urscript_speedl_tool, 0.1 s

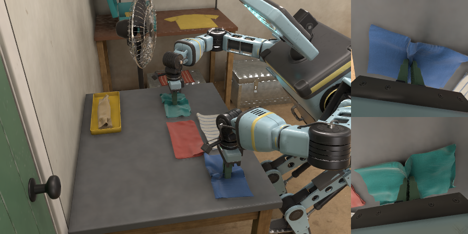R -19 775 1379, 1 100 1, -17 0 99, 3. L 160 776 876, 0 100 -1, -17 1 98, 9. Base. Camera 1554, -1 53 85, 100 2 0

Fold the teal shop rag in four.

speedl(in_tool([-0.006, -0.002, -0.109, 0.00, 0.00, 0.00]), a=5) # right
rq_move(246) # right
speedl(in_tool([-0.003, -0.001, -0.112, 0.00, 0.00, 0.00]), a=5) # left
rq_move(240) # left
set_base([0.000, 0.000, 0.00])
